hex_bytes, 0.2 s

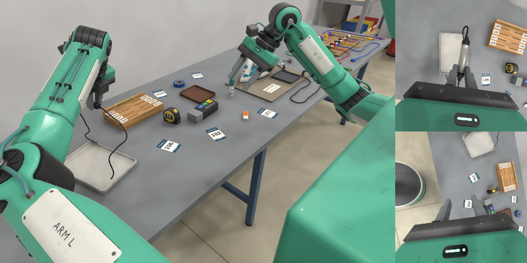R 120 358 741, -53 85 -6, -64 -34 69, 50. L -313 395 684, -28 93 25, 61 -3 79, 18. Base. Camera 663, -1 59 80, 100 2 0

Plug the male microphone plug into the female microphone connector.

7FC8007FF8008008008B780379D9708AE85B6FAFFF800800800
